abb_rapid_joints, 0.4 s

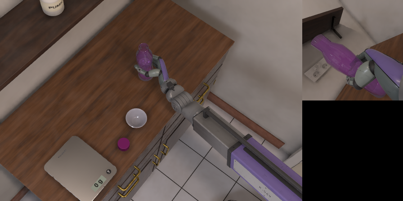R joints 15 71 156 1 19 83, 860 -179 140, 93 37 -7, 38 -92 9, 25, tips 14 26 121, 21 71 123, 4 62 122, -13 71 119, -28 95 102. Torso joints 655. Camera 430 435 1335, 22 -39 -90, -79 -61 7
MoveAbsJ [14.7,71.1,156.0,0.6,19.2,82.8], vmax, fine, tool0;
g_MoveTo 25.3;
Set_thumb [13.9,26.4,120.5];
Set_index [21.1,71.2,122.6];
Set_middle [4.0,62.2,122.4];
Set_ring [-12.7,70.5,118.8];
Set_little [-28.0,94.7,102.0];
Set_torso [655.0];

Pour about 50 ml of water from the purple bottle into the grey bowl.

MoveAbsJ [15.9,69.5,102.3,-6.3,21.0,71.0], vmax, fine, tool0;
g_MoveTo 10.2;
Set_thumb [14.8,39.7,117.4];
Set_index [21.2,63.6,121.5];
Set_middle [4.3,57.1,120.6];
Set_ring [-12.3,67.7,118.6];
Set_little [-27.8,94.9,102.4];
